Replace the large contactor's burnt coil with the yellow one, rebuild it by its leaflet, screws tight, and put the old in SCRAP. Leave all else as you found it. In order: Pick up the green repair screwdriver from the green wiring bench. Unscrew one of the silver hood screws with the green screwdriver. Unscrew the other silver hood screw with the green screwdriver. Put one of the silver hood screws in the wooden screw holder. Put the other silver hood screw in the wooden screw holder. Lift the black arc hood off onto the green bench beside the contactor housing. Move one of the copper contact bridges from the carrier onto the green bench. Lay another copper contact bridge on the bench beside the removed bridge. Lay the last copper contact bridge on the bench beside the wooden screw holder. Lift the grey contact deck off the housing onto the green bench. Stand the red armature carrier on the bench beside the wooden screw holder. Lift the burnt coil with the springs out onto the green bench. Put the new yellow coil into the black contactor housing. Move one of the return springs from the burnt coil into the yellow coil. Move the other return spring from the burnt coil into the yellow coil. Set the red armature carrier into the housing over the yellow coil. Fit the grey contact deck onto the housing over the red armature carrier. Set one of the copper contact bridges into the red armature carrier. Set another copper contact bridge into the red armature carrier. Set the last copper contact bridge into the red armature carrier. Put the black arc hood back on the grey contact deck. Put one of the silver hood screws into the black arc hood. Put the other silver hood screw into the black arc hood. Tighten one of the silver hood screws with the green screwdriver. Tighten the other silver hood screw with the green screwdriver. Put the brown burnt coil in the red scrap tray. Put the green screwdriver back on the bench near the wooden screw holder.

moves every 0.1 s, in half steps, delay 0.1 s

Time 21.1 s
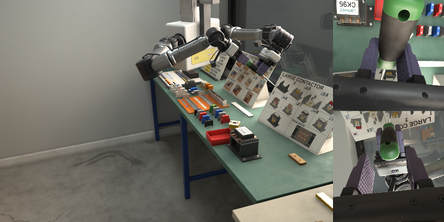C524 R578591582575565512485500599050e468591582 L594608585440580491485500599029e637581669

hold
hold
R515516506
R531532509500502500500
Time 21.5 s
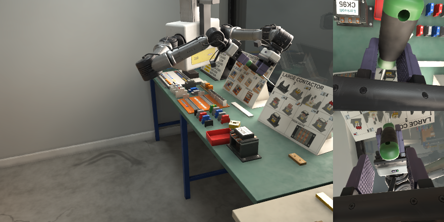C524 R578591582575565512485500599050e469592582 L594608585440580491485500599029e637581669

R543540509
R546540508
R541536508
R533530506
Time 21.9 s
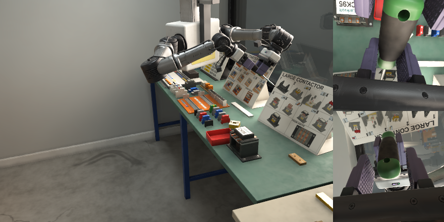C524 R588600584575565511485500599050e476596580 L595608585440580491485500599029e637581669

R519516503
hold
hold
R499500497500500500460
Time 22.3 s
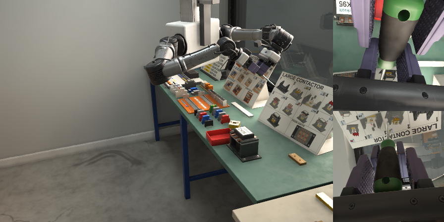C524 R591602584575565511485500599050e478597580 L594608585440580491485500599029e637581669

R501500498500500500460
R500500500500500500460
hold
R500500500500500500460
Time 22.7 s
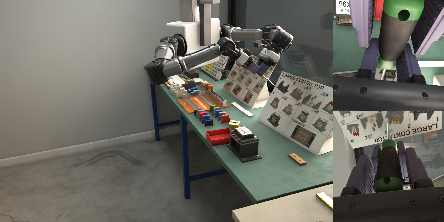C524 R591602584575565511485500599040e478597580 L595608585440580491485500599029e637581669

R500500500500500500464
hold
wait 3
L501500498500500500522
hold
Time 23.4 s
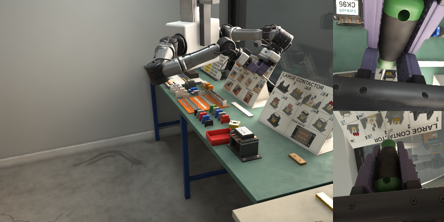C524 R591603584575565511485500599032e478597580 L594608585440580491486500599029e636581669

R500500500
hold
hold
hold
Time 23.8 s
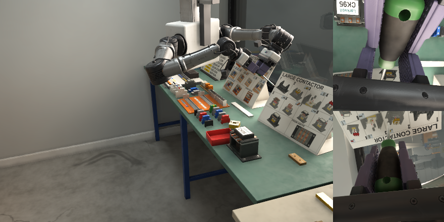C524 R591603584575565511485500599032e478597580 L595608585440580491485500599045e636581669

hold
hold
L506490501
L521472504
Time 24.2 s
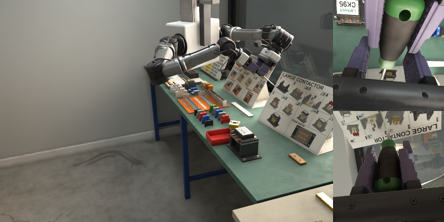C524 R591603584575565511485500599032e478597580 L595607585440580491486500599051e636580669

L535454507
L544442507
R496502495498504504500 L535464507501492494523
R489506487497512510500 L516510504505480482500
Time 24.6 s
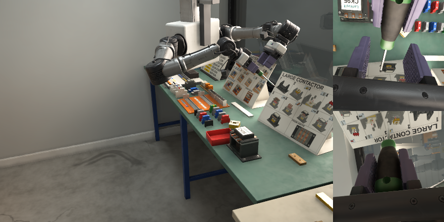C524 R591603584574566510487500599032e478596580 L603597586442581490483500599051e638575671

R479510476499520520500 L501552503508468471500e517486515
R468516466500528527500 L494578503512458463500e510480512
R459522456500538534500 L491586504518452460500
R450526449503546542500 L490590506522452462500
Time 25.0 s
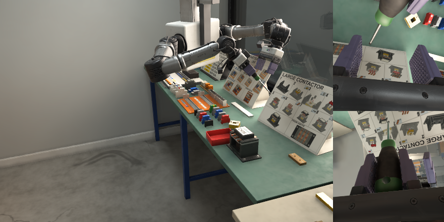C524 R583607576558581494512499599032e477592580 L602615587472595486451499587074e639572672

R445528445507550547500 L489580508522456466500
R444530444512550547500 L492568507519462472500
R444532446515550544500 L493550505516470479500
R446534452519550541500e519482498 L494536503512480486500e472500481
